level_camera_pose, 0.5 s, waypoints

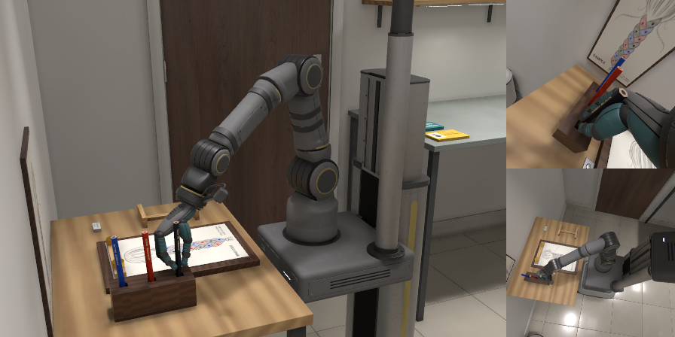R -156 526 975, 16 97 -17, -94 10 -34, 6, tips 13 29 104, 18 49 105, 4 46 105. Base. Camera 613, 0 32 95, 100 1 0
R461632494516597483406510466006t500500500i500500500m500500500 B500500500

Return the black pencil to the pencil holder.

R461633494517597484406510466020t500494500i499507500m500510500
